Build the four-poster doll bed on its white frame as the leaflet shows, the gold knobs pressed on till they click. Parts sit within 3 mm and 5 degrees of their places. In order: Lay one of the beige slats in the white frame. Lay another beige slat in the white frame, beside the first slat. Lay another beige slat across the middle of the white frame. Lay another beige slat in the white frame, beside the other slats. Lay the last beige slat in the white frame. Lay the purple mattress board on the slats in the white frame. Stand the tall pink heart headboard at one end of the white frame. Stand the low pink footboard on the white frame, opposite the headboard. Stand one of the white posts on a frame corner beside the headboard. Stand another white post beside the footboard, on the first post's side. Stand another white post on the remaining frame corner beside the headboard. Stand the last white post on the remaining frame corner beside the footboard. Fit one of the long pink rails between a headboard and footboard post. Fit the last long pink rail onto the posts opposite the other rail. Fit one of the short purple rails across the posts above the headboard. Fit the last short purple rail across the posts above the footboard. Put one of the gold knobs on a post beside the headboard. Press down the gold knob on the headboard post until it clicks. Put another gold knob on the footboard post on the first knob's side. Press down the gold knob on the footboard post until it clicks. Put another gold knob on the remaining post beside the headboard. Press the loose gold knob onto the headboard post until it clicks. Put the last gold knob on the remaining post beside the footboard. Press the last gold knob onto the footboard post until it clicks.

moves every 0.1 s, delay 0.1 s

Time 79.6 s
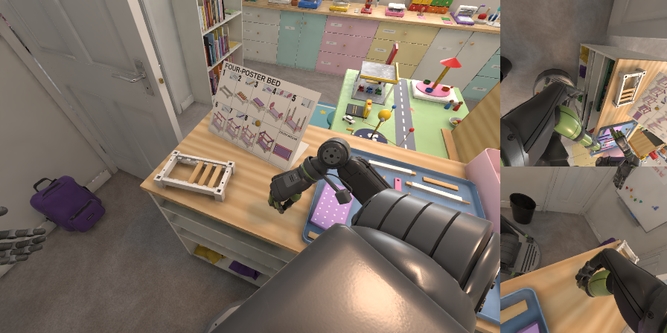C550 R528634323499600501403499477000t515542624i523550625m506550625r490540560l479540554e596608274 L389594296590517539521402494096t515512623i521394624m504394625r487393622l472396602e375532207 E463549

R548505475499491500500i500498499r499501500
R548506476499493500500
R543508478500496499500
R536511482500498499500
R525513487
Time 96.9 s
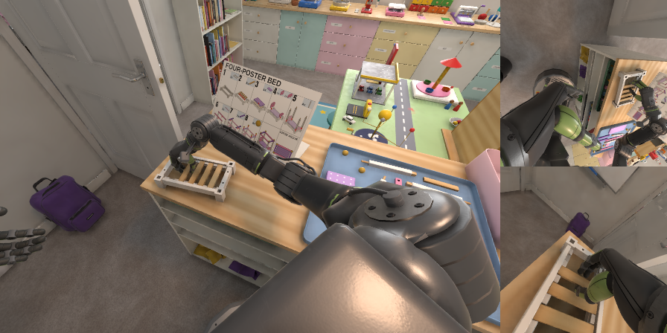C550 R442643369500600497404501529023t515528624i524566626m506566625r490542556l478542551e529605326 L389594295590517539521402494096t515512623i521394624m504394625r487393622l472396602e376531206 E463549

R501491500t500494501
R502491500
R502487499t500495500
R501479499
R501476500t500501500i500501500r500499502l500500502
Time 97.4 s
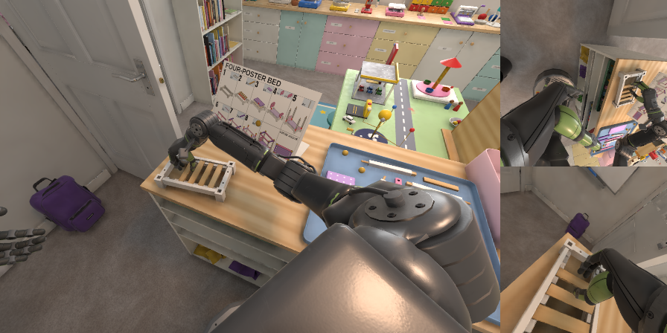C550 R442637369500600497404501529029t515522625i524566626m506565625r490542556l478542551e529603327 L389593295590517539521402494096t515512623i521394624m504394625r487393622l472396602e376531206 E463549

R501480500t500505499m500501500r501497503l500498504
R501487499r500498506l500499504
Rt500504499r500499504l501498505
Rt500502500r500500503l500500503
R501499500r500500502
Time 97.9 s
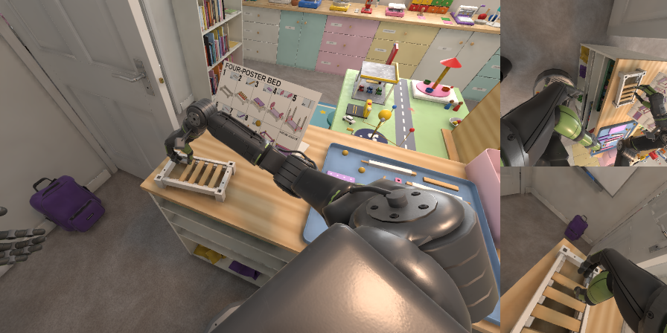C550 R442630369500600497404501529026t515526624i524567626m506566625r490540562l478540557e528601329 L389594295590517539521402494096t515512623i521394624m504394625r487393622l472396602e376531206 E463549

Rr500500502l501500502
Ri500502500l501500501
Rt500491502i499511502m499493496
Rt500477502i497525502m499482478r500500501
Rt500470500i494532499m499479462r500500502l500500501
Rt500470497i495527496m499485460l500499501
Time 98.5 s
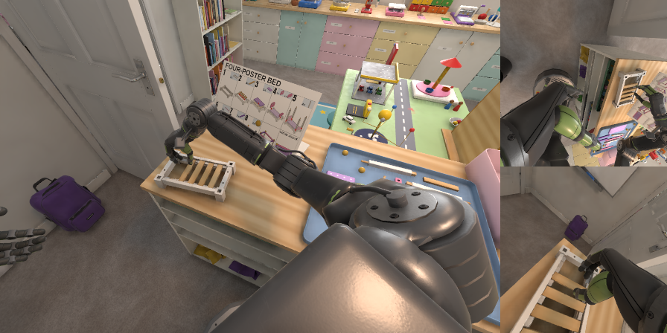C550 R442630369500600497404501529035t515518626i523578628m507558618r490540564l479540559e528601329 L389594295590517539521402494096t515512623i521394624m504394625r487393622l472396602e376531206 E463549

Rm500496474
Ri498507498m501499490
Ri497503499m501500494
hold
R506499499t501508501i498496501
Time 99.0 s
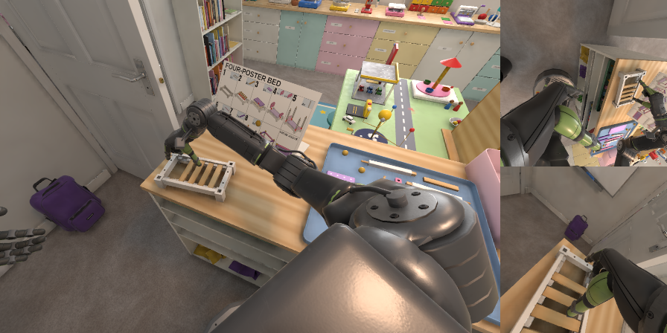C550 R442630369500600497404501529071t515489623i517605624m506544578r490540566l478539560e528601329 L389593295590517539521402494096t515512623i521394624m504394625r487393622l472396602e376531206 E463549

R514499499500501500500t500504501i499495501
R526499499t500507501i499495501
R537498499500502500500t500505500i500497500
R545499498500503500500i500500499
R550499498500504500500t500504500i500502499e541507492
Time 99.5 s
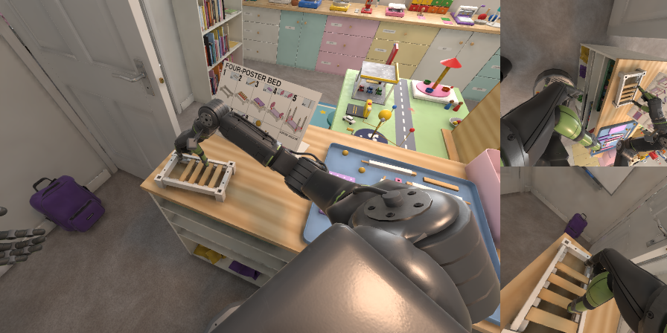C550 R455630369500600497405501532056t515497625i515594627m506543575r490540566l478539560e543604327 L389594295590517539521402494096t515512623i521394624m504394625r487393622l472396602e376531206 E463549

R553499498500506500500t500505500i500504498
R554498498500508500500t500505500i500504498
R554499498500510499500t500505500i500506498
R554499498499511499500t500505500i500509498
R553499497499512500500t500505500
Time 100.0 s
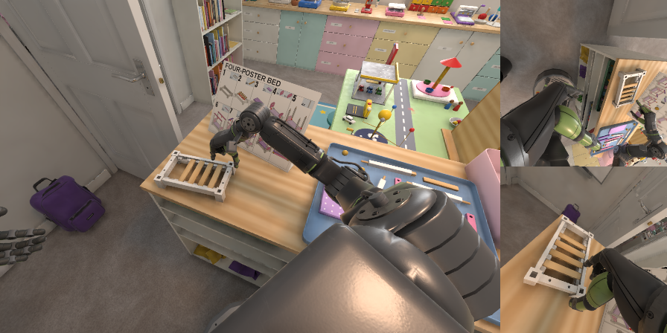C550 R480630368500600498410501544050t515503624i515593627m506543575r490540566l478539560e563605322 L389594295590517539521402494096t515512623i521394624m504394625r487393622l472396602e376531206 E463549

R553498497500513500500t500504500
R553499498500514499500t500504500e540491476
R553499498500514499500t500504500e536492474
R553499497500513499500t500504500e534492472
R553499497500513499500t500503500
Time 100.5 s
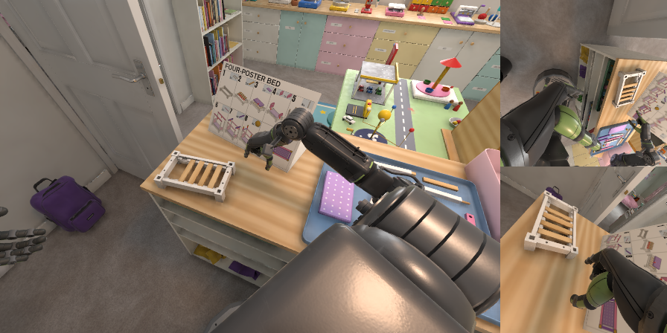C550 R509630367499600498424501565048t515510624i515601625m506543575r490540566l478539560e587601309 L389594295590517539521402494096t515512623i521394624m504394625r487393622l472396602e375532207 E463549

R553499497500514500500t500503500
R553499497500514500500
R553499497500514499500t500502500
R553499498500514499500t500502500
R554500498499514499500t500498500
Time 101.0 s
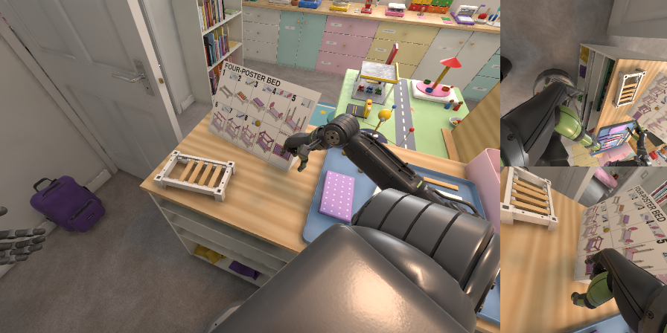C550 R538629366499600499443500582044t515514624i515601625m506543575r490540566l478539560e599599290 L389593295590517539521402494096t515512623i521394624m504394625r487393622l472396602e375532207 E463549

R554500497499513499500t500505500i500493502m500500498r500500499l501500499
R553500497500513499500t500502500i500497500m500500499r500500501l501500500
R554500497500514499500i500497500
R553500497500514500500t500501500i500501499m500500501
R553500497500514500500
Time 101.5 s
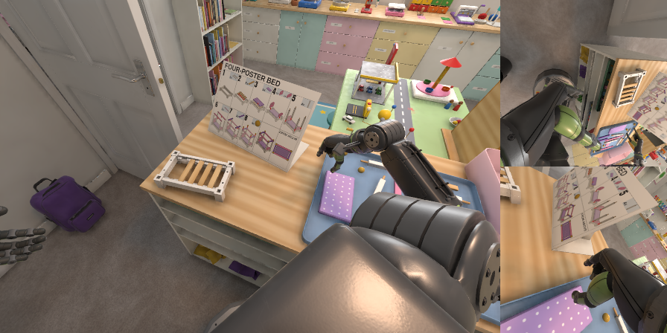C550 R567629365499600499466501594038t515516625i515595627m506543574r490540566l479539559e602600275 L389593296590517539521402494096t515512623i521394624m504394625r487393622l472396602e375532207 E463549

R553499497500514499500i500504498
R553498497500514499500t500501500
R553499497500514499500t500502500i500509498
R553499498500513499500
R552499498500513499500t500502500
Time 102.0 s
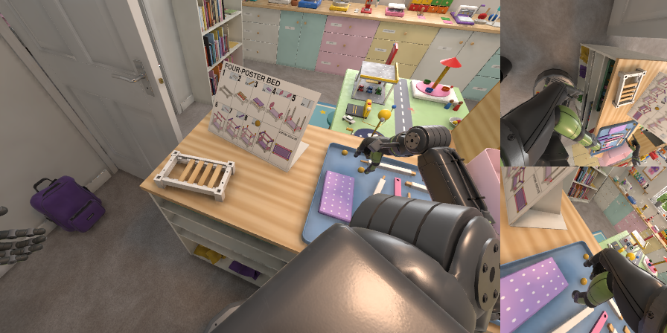C550 R597629364499600499492501600036t515517625i515594627m506544574r490540566l479539560e603600268 L389593296590517539521402494096t515512623i521394624m504394625r487393622l472396602e375532207 E463549

R552499497500514499500t500502500
R553498497500514499500
R553498498501514499500t500502500
R552498498501513499500
R552499497500512499500
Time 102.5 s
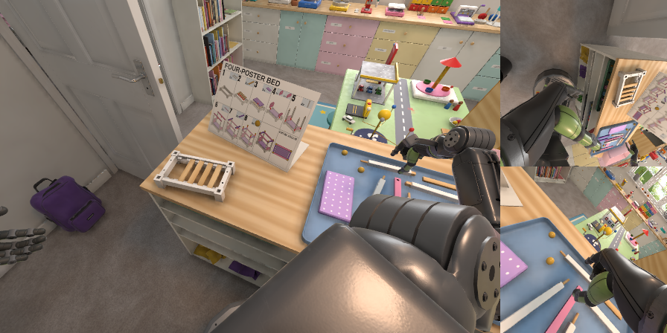C550 R626629363499600500518501598037t515520625i515601625m506544574r490540566l479539560e604597268 L389593296590517539521402494096t515512623i521394624m504394625r487393622l472396602e375532207 E463549

R552499497500511499500
R552499498500510499500t500498499i500499500
R552501498500508499500t501509498i500488503m500500498r500501498l500500499
R551506498501506499500t500501500i500497500m500500499r500501500l500501500
R544514498501504499500t499499501m500500501l500501500
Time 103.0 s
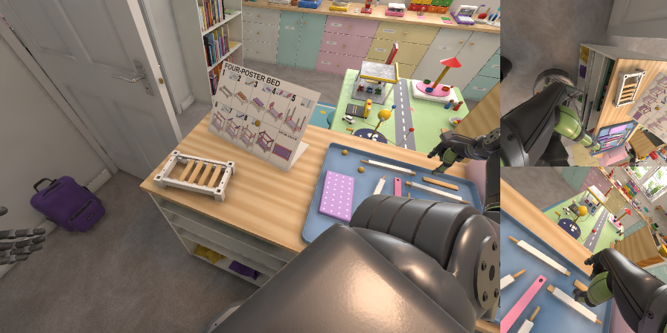C550 R658630361499600499538501593029t516524623i515593627m506544573r490540566l479539559e608589279 L389593296590517539521402494096t515512623i521394624m504394625r487393622l472396602e375532207 E463549

R534523498500502499500t499498501m500500501r500500501l500500501
R521525499500501499500
R509522500t500502500
R502514500t500503500
R500505499i499509498
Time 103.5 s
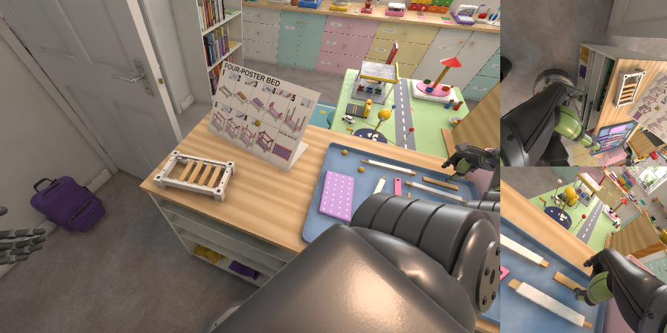C550 R671641360499600500541501591030t515523624i515593627m506544574r490540566l479539560e608586288 L389593295590517539521402494096t515512623i521394624m504394625r487393622l472396602e375532207 E463549

Rt500503500
Ri500508498
Rt500502500
Rt500503500
R499499499
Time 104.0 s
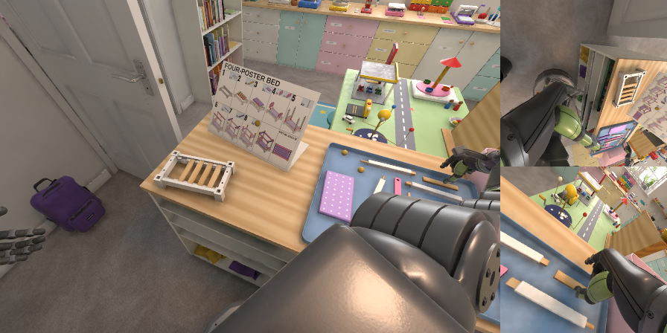C550 R671643361500600500541500591031t515527624i515602625m506544574r490540566l479539560e607587289 L389593296590517539521402494096t515512623i521394624m504394625r487393622l472396602e375532207 E463549

R498498499
Rt500502500
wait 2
Rt500502500
R499498499
hold
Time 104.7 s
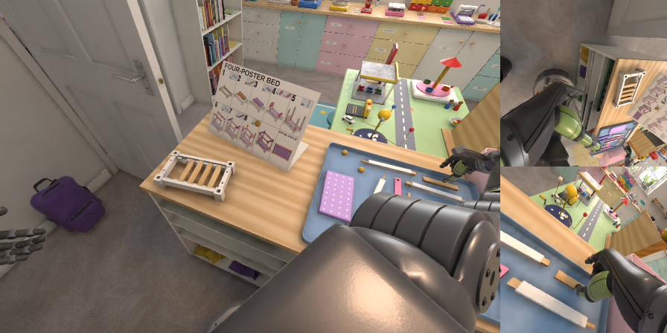C550 R671642360500600500541500591027t515531624i515602625m506544574r490540566l479539560e607587288 L389593296590517539521402494096t515512623i521394624m504394625r487393622l472396602e375532207 E463549

R499499499t501504498i500492502r500500499l500500499
Rt501514495i500480504m500500497r500500497l500500497
Rt500500501i500497500m500500501r500500499l501500500
Rt499496502i500502499m500500501r500500501l500500501
Ri500508497
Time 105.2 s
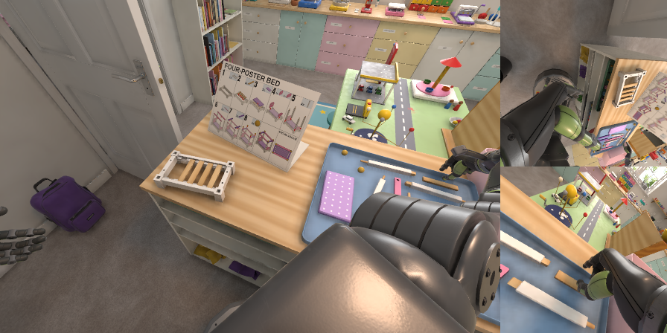C550 R671642360500600500541500591014t516538623i515590628m506543574r490540565l479539559e607587288 L389593296590517539521402494096t515512623i521394624m504394625r487393622l472396602e375532207 E463549

Rt500500501i500506498r500500501
Rt500503500
Rt500504500i500505498
Rt500505499i500506498
Rt500504500i500509498
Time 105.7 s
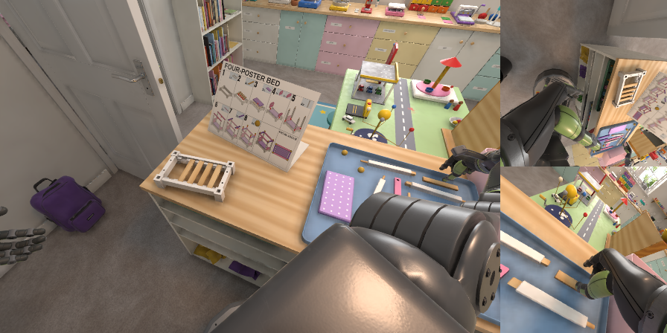C550 R671642360500600500541500591017t515536625i515593627m506544575r490540566l478539560e607587288 L389593296590517539521402494096t515512623i521394624m504394625r487393622l472396602e375532207 E463549

hold
Rt500502500
Rt500504500
Rt500505498i500495501m500500499l501500499
Rt501515494i500482503m500500497r500500497l501500498
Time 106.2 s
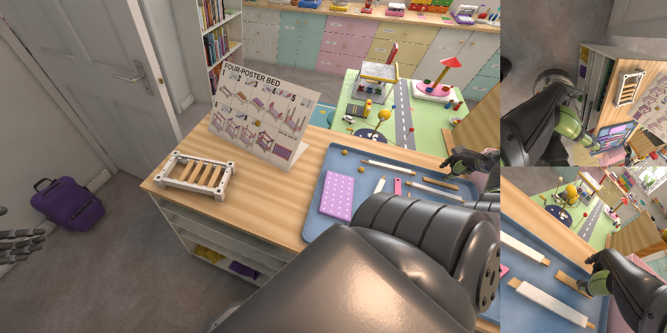C550 R671642360500600500541500591015t515542624i515600626m506544574r490540566l478539560e607587288 L389593296590517539521402494096t515512623i521394624m504394625r487393622l472396602e375532207 E463549

Rt500501500i500497500m500500499r499500500l501500500
Ri500505498m500500501r500500501
Rr500500501l500500501
hold
hold
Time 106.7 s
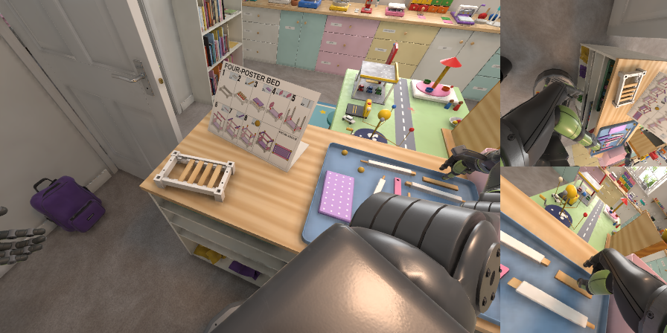C550 R671642360500600500541500591010t515543624i515593627m506544574r490540566l479539560e607587288 L389593296590517539521402494096t515512623i521394624m504394625r487393622l472396602e375532207 E463549

Ri500506498
Rt501511496i500495501m500500498r500500498l500500499
Rt502521490i500483501m500500497r500500497l500500497
Rt503524487i501476501m500500497r500500497l501500497
Rt502516491m500500497r500500497
Rt498483508i499517497m500500503r500500503l500500502
Rt498474509i499501498m500499503r500500502l500500502
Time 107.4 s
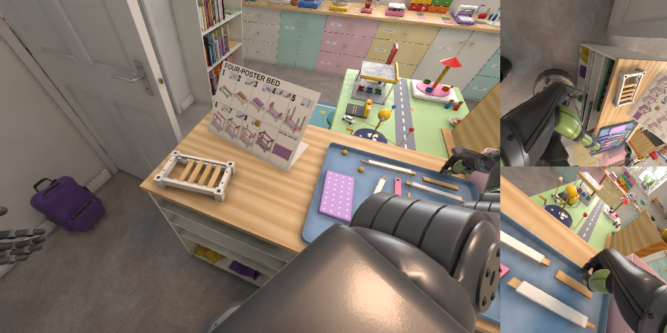C550 R671642360500600500541500591000t518563615i516573629m506544571r490540563l479539557e607587288 L389593296590517539521402494096t515512623i521394624m504394625r487393622l472396602e375532207 E463549

R502498496t498477508i501482497
R504498494t499494502i499490500r500500501l500500501
R502499495i499508498
Ri499505499
Ri501487498
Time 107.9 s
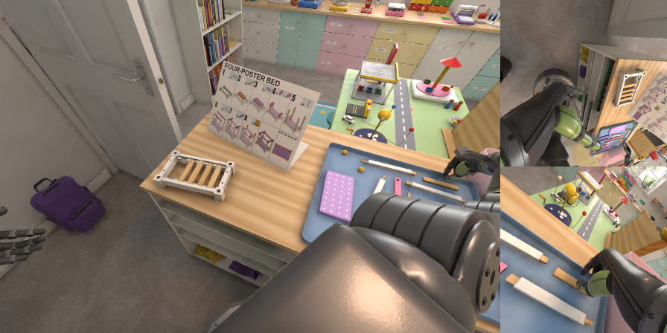C550 R672643359500600500541500591002t515542624i515575626m506543574r490540566l478539559e608587288 L389593296590517539521402494096t515512623i521394624m504394625r487393622l472396602e375532207 E463549

Ri500492499
Ri500492499
Ri500494500
Ri500496500
Ri500495500
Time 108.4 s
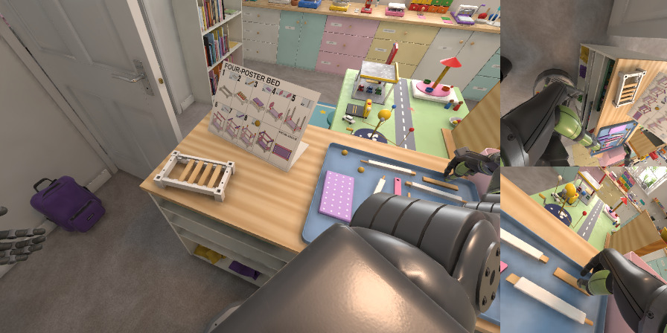C550 R672643359500600500541500591000t515543624i515562626m506543574r490540566l478539559e608587288 L389593296590517539521402494096t515512623i521394624m504394625r487393622l472396602e375532207 E463549

Ri501494500
Ri501495500
Ri501495500
Ri500494500
hold
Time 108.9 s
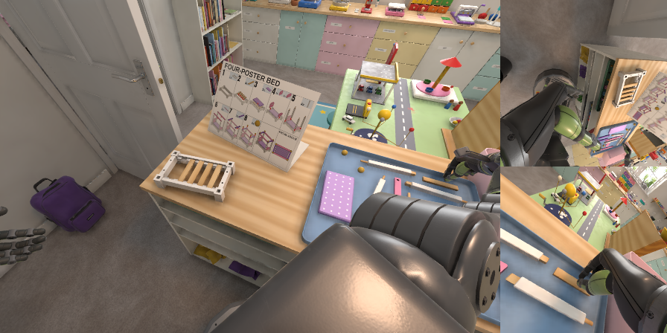C550 R672643359500600500541500591000t515543624i516556626m506543574r490540566l478539559e608587288 L389593296590517539521402494096t515512623i521394624m504394625r487393622l472396602e375532207 E463549

Rt501504499i501495498
Rt501506498i501494498m500500497r500500498l501500498
Rr500500497l501500497
Rm500500497
R499502500m500500497r500500497l500501498
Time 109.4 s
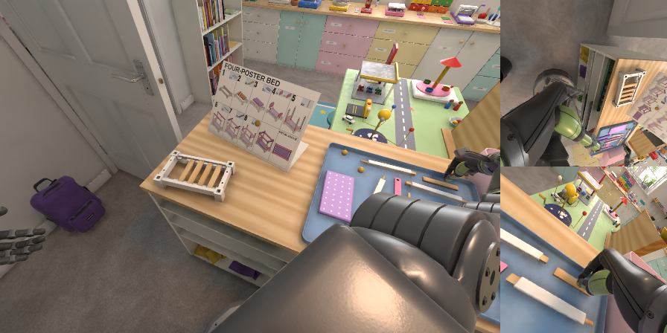C550 R672642359500600500541500591000t515543624i516554626m506543572r490540564l479539558e608587288 L389593296590517539521402494096t515512623i521394624m504394625r487393622l472396602e375532207 E463549

R499506500r500501498
R499508500t500504498i501495498m500500498l500501499
R499508499
R499507499i501496498l500500499
R499505499m500500499
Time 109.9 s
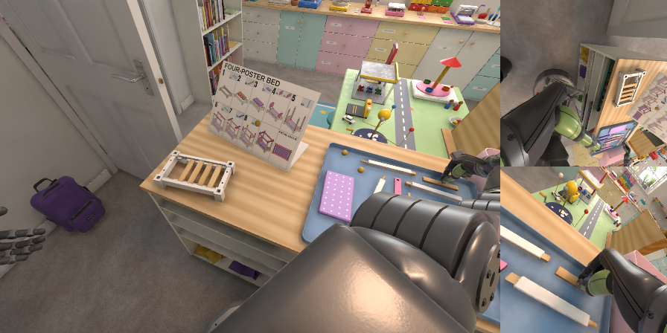C550 R672647359500600500541500591000t515542624i517553626m506543569r490541561l479540555e607588290 L389593296590517539521402494096t515512623i521394624m504394625r487393622l472396602e375532207 E463549

hold
Ri500497499
hold
Rt500504499r500500499
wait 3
R498501497
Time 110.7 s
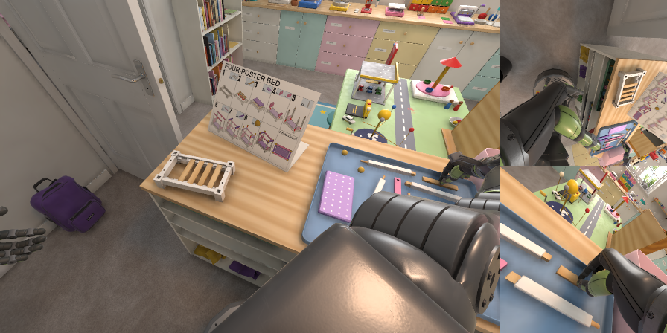C550 R672647359500600500541500591000t515542624i516553625m506544568r490541560l478540555e607588290 L389593296590517539521402494096t515512623i521394624m504394625r487393622l472396602e375532207 E463549

R496501495t502514494i503488495
R494501494t503524489i505478489m500500499r499501499
R494500494t503528486i505473486m500501498r499501498l500501498
R496497496m500500497r500501497
R499493498t504526488i505474487m500500498
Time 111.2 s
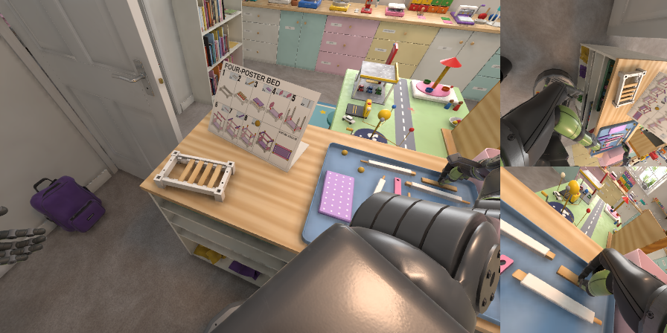C550 R670647358500600500541500591000t514544623i517553625m506544567r490541560l478540554e606590286 L389593296590517539521402494096t515512623i521394624m504394625r487393622l472396602e375532207 E463549

R500488500t504515493i503484492m500499501r500500501l501499501
R501486501t503495500i500502499m500500505r500499505l501498503
R500490500t502480501i498515500m500500504r500499504l501497504
Rt501479501i498517501
Rt500484501m500500502r500500502l500500502
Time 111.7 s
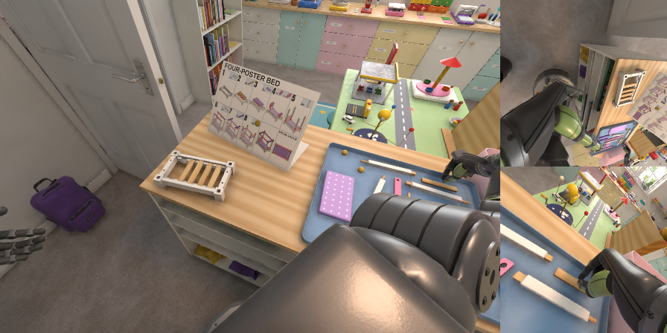C550 R670643358500600500541500591000t514540623i517556624m506544569r490541562l479539556e607589285 L389593296590517539521402494096t515512623i521394624m504394625r487393622l472396602e375532207 E463549

Rm500500502r500500502l500500502
Rm500500502
Rm500500502r500500502
Rm500500502r500500502l500501501
Rm500500502
R500499499t501501500i500498500m500500502l500501501
R500505499i500499500
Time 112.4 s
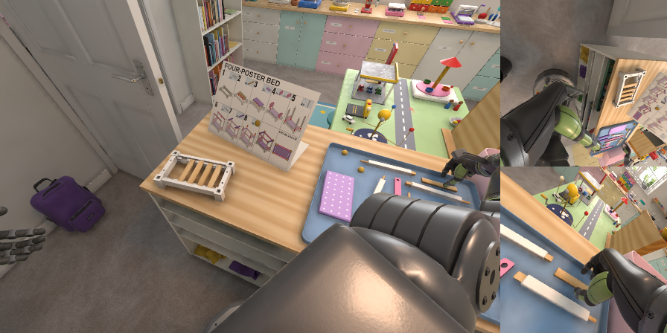C550 R670643358500600500541500591018t514524624i515570626m506543573r490541565l478539559e607589285 L389593296590517539521402494096t515512623i521394624m504394625r487393622l472396602e375532207 E463549

R499511500
R499512500500499499500
R500509500
R500507499500500500500
R499505499
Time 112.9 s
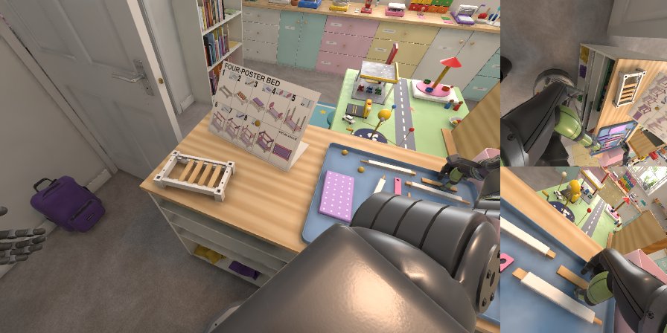C550 R670648358501600500540500592017t515525624i515569626m507543574r490541566l478539559e606590286 L389593296590517539521402494096t515512623i521394624m504394625r487393622l472396602e375532207 E463549

hold
hold
hold
hold
R499501498t500504500i500494500
Ri500495500
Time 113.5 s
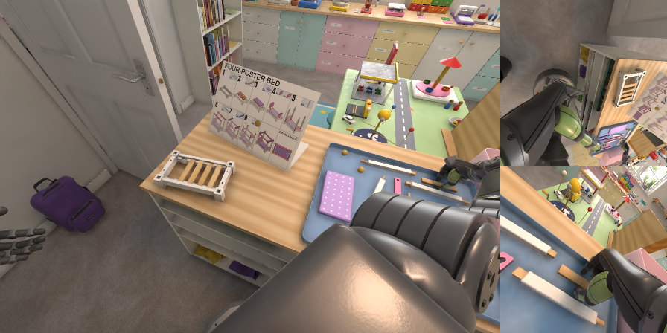C550 R670649358500600500540499592016t515525624i515569626m507543574r490541566l478539559e606591287 L389593296590517539521402494096t515512623i521394624m504394625r487393622l472396602e375532207 E463549

Ri500494500
Rt500504500i501493499
Ri501493500
Rt500503500i501494500
Rt500501500i500498500
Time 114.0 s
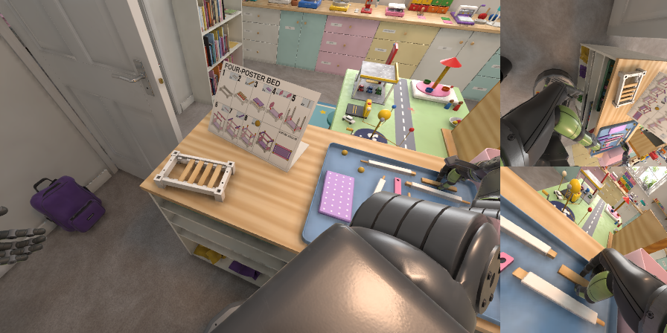C550 R670649358501600501540499592008t515530624i515563626m507543574r490541566l478539559e606591287 L389593296590517539521402494096t515512623i521394624m504394625r487393622l472396602e375532207 E463549

Rt500505498i501494497m500500499r500500499l500500499
Rt501509497i502489496m500500497r500500497l501500497
Rt501511497i502488496
Rm500500497r500500497
Rm500500497r500500497l501500498
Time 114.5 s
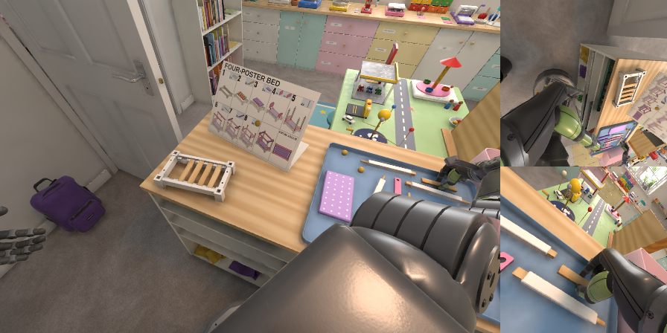C550 R670650358500600500540499592007t516531624i516561625m507544572r490541563l479539557e606591287 L389593296590517539521402494096t515512623i521394624m504394625r487393622l472396602e375532207 E463549

R500499498m500500497l501500498
R499491498m500500497r500500497l500500498
R497481499m500500497r500500497l500500498
R490471500
R481467500500499500500m500500497r500501497l500501498
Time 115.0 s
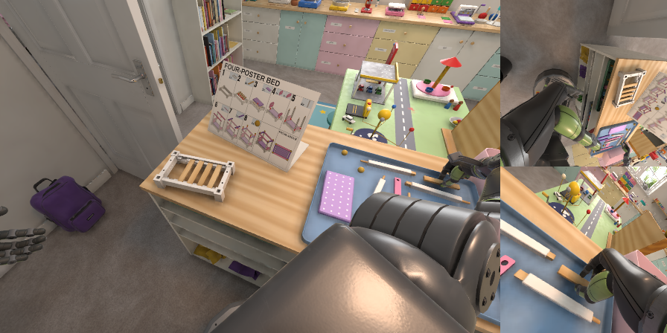C550 R669644358500600500540500592007t516531624i516561625m507544567r490540559l479539554e606590285 L389593296590517539521402494096t515512623i521394624m504394625r487393622l472396602e375532207 E463549

R467470500500498500500
R456478501501496500500m500500497
R450487502501494500500m500501498r499501499l500501499e495511477
R447494503500493501500e494510481
R446498503500491501500
